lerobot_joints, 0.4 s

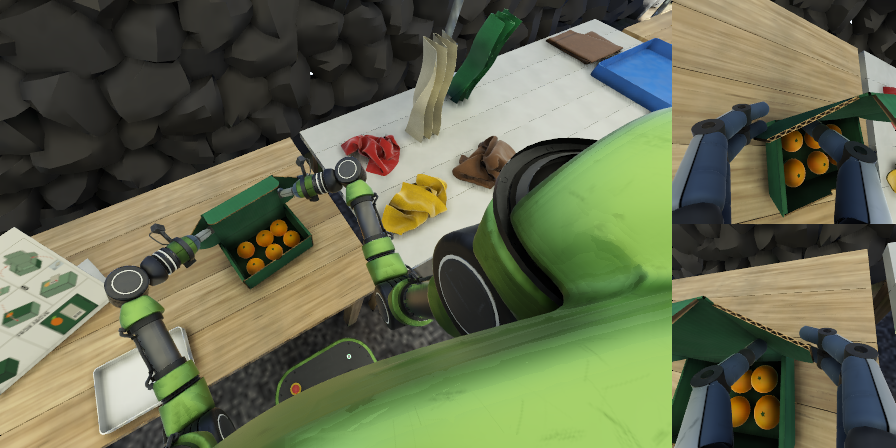R joints 11 6 97 67 -83 55, 632 -157 966, 70 33 -64, 25 -95 -21, 36, tips 0 -28 146, 12 25 146, -12 26 147. L joints 7 -2 108 65 -74 75, 586 133 969, 63 -29 -72, -1 -93 36, 35, tips 0 27 145, 12 -25 147, -12 -26 147. Torso joints 680. Base. Head -29 60. Camera 92 -32 1669, 43 -24 -87, -48 -88 0
{"right_j1.pos": 10.5, "right_j2.pos": 6.0, "right_j3.pos": 97.2, "right_j4.pos": 66.8, "right_j5.pos": -82.8, "right_j6.pos": 54.6, "right_grip.pos": 29, "right_thumb_x.pos": 0.0, "right_thumb_y.pos": -27.7, "right_thumb_z.pos": 145.8, "right_index_x.pos": 11.5, "right_index_y.pos": 25.2, "right_index_z.pos": 146.4, "right_middle_x.pos": -11.5, "right_middle_y.pos": 26.0, "right_middle_z.pos": 147.1, "left_j1.pos": 6.6, "left_j2.pos": -1.6, "left_j3.pos": 107.8, "left_j4.pos": 64.6, "left_j5.pos": -74.3, "left_j6.pos": 75.0, "left_grip.pos": 28, "left_thumb_x.pos": 0.0, "left_thumb_y.pos": 26.7, "left_thumb_z.pos": 145.5, "left_index_x.pos": 11.5, "left_index_y.pos": -24.6, "left_index_z.pos": 146.8, "left_middle_x.pos": -11.5, "left_middle_y.pos": -26.2, "left_middle_z.pos": 146.7, "t1.pos": 680.3, "forward.pos": 0.0, "left.pos": 0.0, "turn_left.pos": 0.0, "pan.pos": -28.6, "tilt.pos": 60.3}

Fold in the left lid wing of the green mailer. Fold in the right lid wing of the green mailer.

{"right_j1.pos": 6.5, "right_j2.pos": -1.6, "right_j3.pos": 105.8, "right_j4.pos": 65.1, "right_j5.pos": -62.7, "right_j6.pos": 77.0, "right_grip.pos": 26, "right_thumb_x.pos": 0.0, "right_thumb_y.pos": -24.7, "right_thumb_z.pos": 144.8, "right_index_x.pos": 11.5, "right_index_y.pos": 25.5, "right_index_z.pos": 146.9, "right_middle_x.pos": -11.5, "right_middle_y.pos": 24.2, "right_middle_z.pos": 146.1, "left_j1.pos": 0.2, "left_j2.pos": -9.6, "left_j3.pos": 114.2, "left_j4.pos": 59.9, "left_j5.pos": -50.2, "left_j6.pos": 94.0, "left_grip.pos": 27, "left_thumb_x.pos": 0.0, "left_thumb_y.pos": 26.3, "left_thumb_z.pos": 145.4, "left_index_x.pos": 11.5, "left_index_y.pos": -25.1, "left_index_z.pos": 147.2, "left_middle_x.pos": -11.5, "left_middle_y.pos": -24.6, "left_middle_z.pos": 147.1, "t1.pos": 680.4, "forward.pos": 0.0, "left.pos": -0.1, "turn_left.pos": 0.0, "pan.pos": -28.6, "tilt.pos": 60.3}
